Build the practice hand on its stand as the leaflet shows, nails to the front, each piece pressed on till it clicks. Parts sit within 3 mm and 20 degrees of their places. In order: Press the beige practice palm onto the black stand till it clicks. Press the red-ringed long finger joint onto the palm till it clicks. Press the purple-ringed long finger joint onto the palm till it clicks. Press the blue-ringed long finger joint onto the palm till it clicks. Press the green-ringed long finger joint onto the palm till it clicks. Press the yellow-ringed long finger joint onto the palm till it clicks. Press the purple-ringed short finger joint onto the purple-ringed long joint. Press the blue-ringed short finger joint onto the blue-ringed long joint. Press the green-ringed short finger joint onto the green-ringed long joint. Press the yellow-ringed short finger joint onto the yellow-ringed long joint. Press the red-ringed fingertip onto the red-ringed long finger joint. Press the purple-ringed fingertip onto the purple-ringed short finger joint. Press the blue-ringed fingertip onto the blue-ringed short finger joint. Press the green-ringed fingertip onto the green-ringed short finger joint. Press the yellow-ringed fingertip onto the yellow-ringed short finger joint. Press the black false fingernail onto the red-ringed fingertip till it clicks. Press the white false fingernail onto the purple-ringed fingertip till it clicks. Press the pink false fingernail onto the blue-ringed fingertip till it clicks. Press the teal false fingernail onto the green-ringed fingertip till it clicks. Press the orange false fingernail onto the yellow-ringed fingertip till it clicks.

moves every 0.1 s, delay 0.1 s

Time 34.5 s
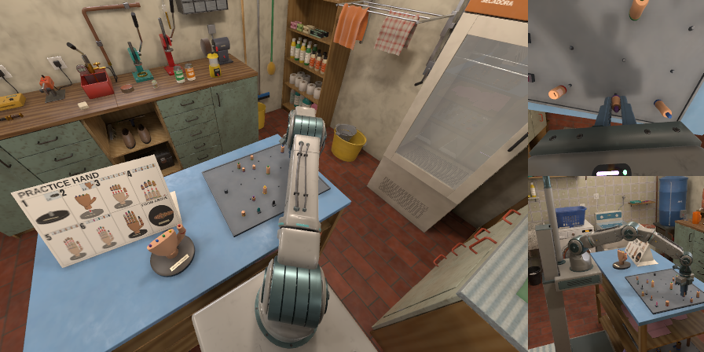C547 R536683448500600500427500569015e528585369

R457480457
R452488451
R451489450
R451489450e473461473
R451490450e472466473
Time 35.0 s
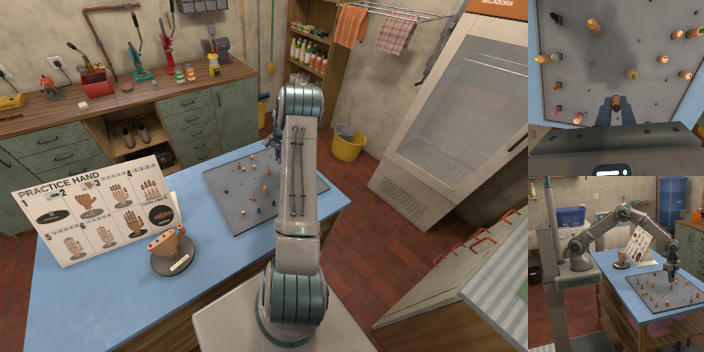C547 R516672428500600500427500569015e519559357

R450490451e474469472
R451489451e476473471
R451488451500500501500e476475470
R451489450
R450489450
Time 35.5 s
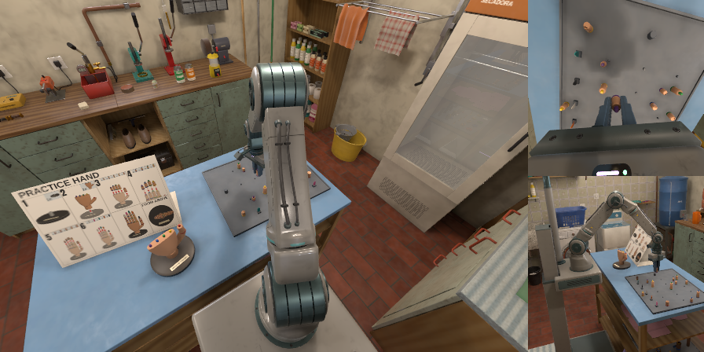C547 R491666403500600500427500569015e505544342

R451489451
R451489451
R451489450
R450489450
R450489451
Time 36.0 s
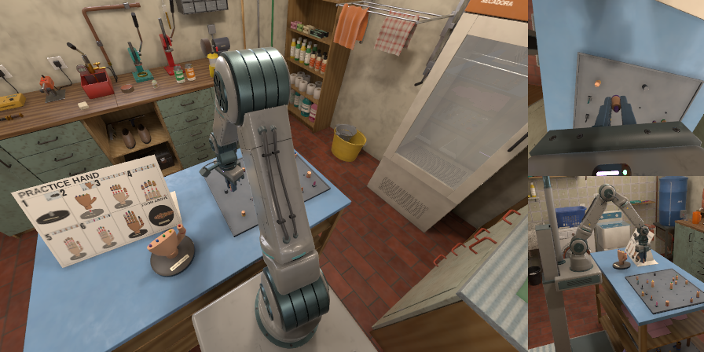C547 R466660378500600500427500569015e495535326

R451489451
R451489451
R451489450
R451489450e482496475
R450489451
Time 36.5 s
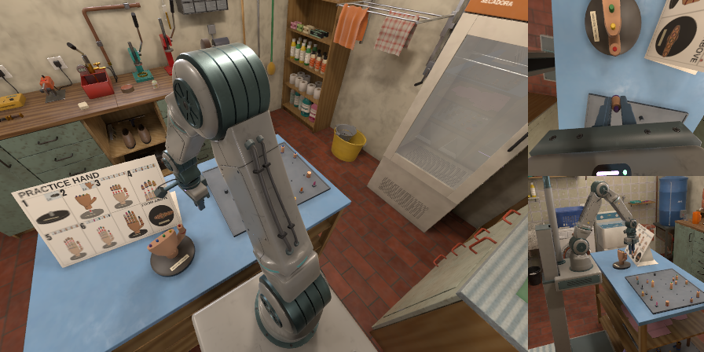C547 R439654350500600500427500569015e484530311

R451488451
R452489452
R455490454
R464495463
R476500476
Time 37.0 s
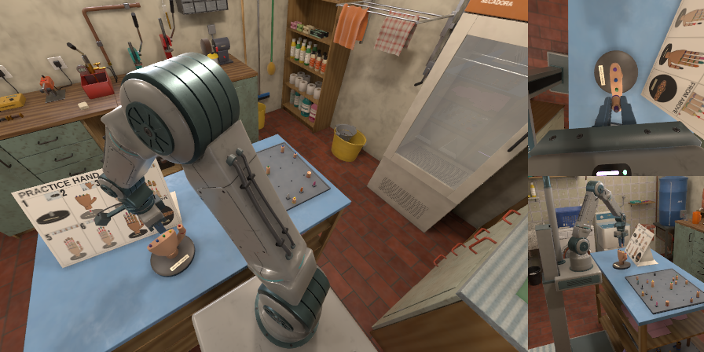C547 R417649328500600500427500569015e477531303

R489502489
R496500497500500501500
hold
hold
hold
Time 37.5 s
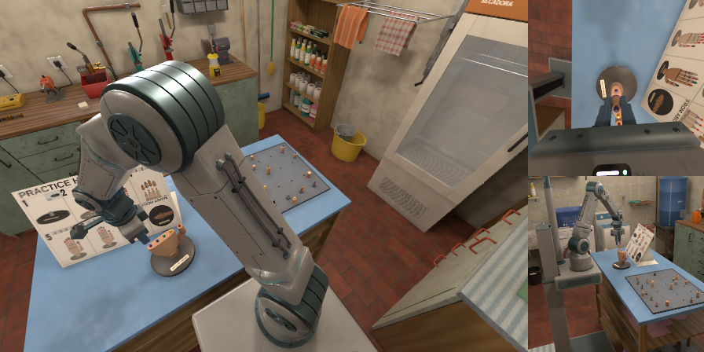C547 R410649322500600500427500569015e474532301

hold
R498508499
R497515498
R497518499
R499516500
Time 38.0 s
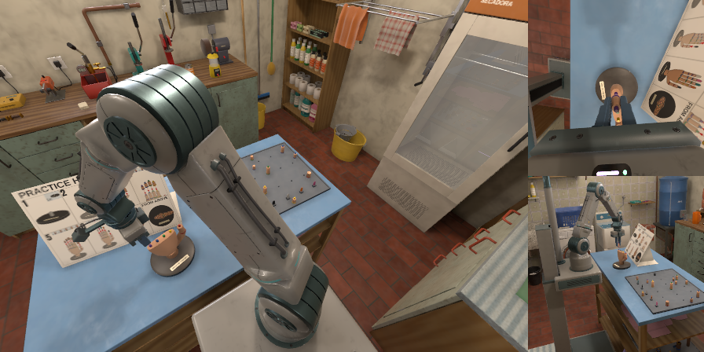C547 R410653321500600500427500569015e472533302

R500513500
R500511500
R500509500
R498510499
R498513499
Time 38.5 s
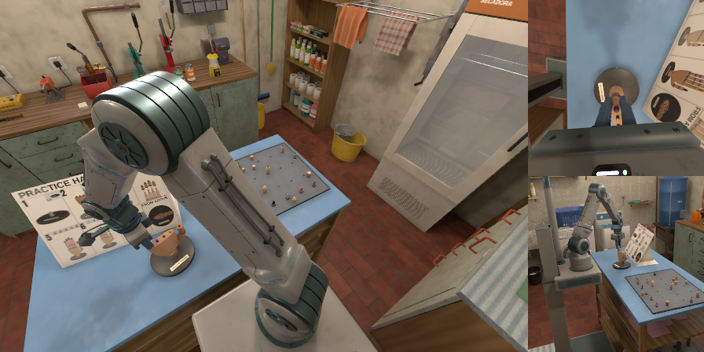C547 R409659321500600500427500569015e468535304

R498514499
R498511500
hold
hold
R499506500
R500502500499500500512
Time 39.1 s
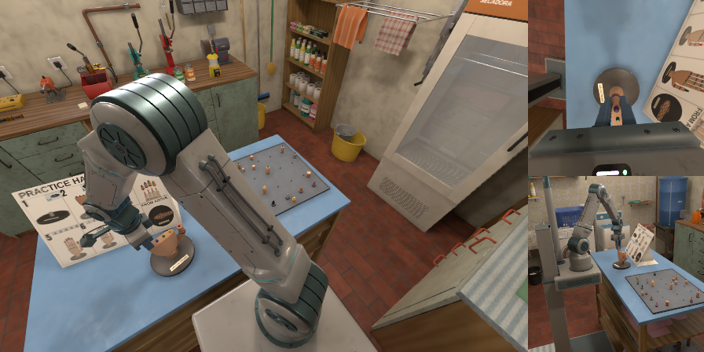C547 R409659322500600500428500569015e467536304

R500501500
hold
R500499500
R500496500
R500486500
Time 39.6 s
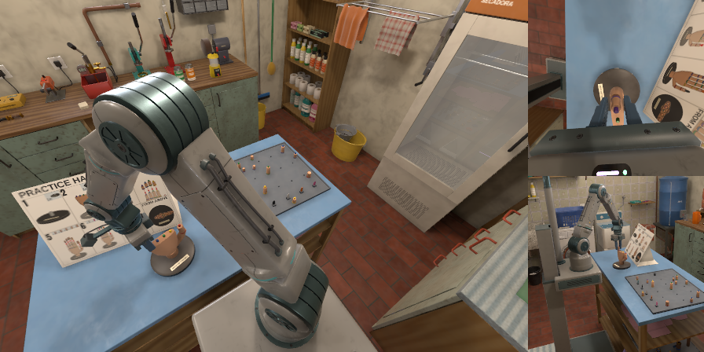C547 R410659321500600499427500569027e468536304

R502472502501502501500
R509457511500508501500
R519452523498514502500
R530465538497522503500
R539486549497527504507
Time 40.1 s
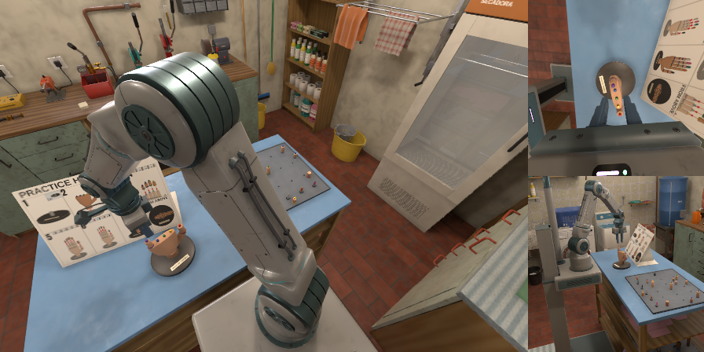C547 R416641330497600498441499581027e482528301

R542504555497527504500
R543512557498524504500
R544515558499521503500
R544516557499520503500e506506522
R543516557499519503500e505508525
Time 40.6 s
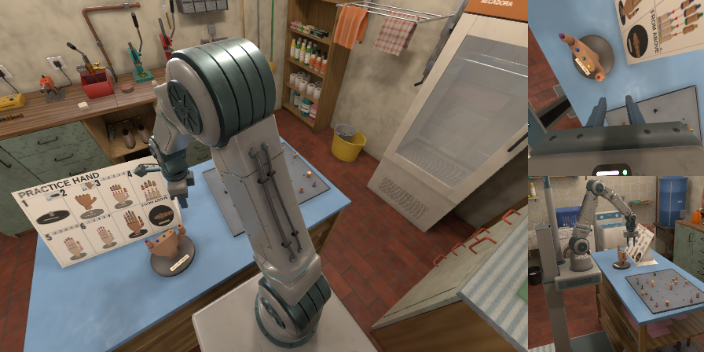C547 R438646358489599498479500598034e489529310

R543517558500519504500e506510529
R544516558500519504500
R544516558500519504500
R544516558501519503500
R543516558501519503500
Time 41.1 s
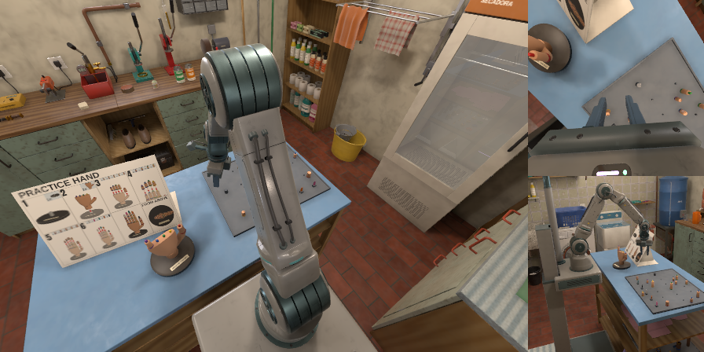C547 R458653385483599501509501600034e492533323

R543515557501519503500
R544515558501520503500
R544516558502520503500
R544516558502519503500
R544516558502519503500
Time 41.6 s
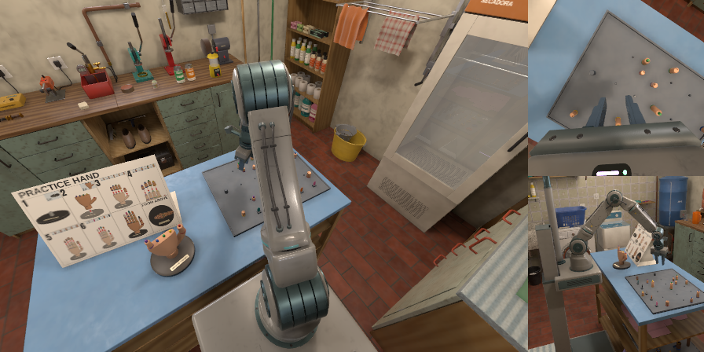C547 R480662414480598509542500591034e499544341

R544515559502519503500
R544515559503520503500e514535531
R543515558503520503500e513538530
R543515558504519502500
R543515559504519502500
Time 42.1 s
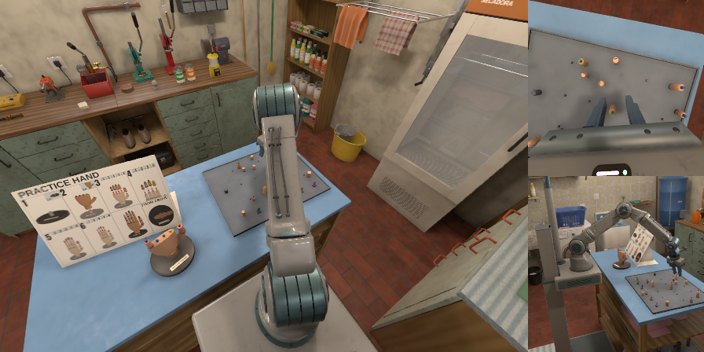C547 R502669443480596519570501571034e507561357

R544515558504519502500
R542515556503518502500
R533512546503515502500
R523509533503511501500
R511503517502506500500
